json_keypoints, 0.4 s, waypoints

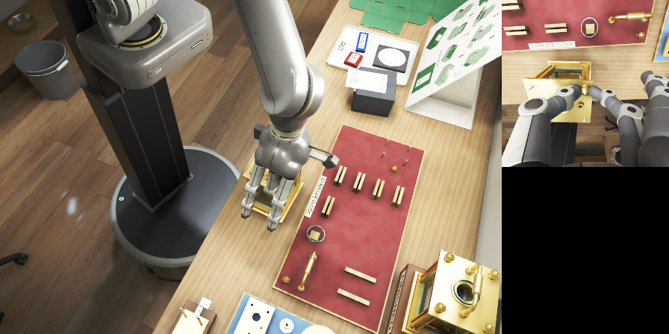R 547 -37 167, 0 1 -100, 19 -98 -1, 9, tips 0 -18 175, 30 96 176, 0 15 178, -30 98 175. Base. Camera 799 -410 885, -38 41 -83, 75 66 -1
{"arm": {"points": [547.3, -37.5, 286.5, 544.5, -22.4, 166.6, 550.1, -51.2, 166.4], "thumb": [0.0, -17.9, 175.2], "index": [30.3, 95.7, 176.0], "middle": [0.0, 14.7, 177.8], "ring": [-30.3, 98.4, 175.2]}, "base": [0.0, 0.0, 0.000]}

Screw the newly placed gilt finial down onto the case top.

{"arm": {"points": [546.4, -35.5, 287.3, 553.1, -27.0, 167.4, 540.7, -42.7, 167.2], "thumb": [0.0, -0.5, 167.7], "index": [30.3, 94.4, 176.7], "middle": [0.0, -13.4, 163.7], "ring": [-30.3, 97.6, 175.6]}}
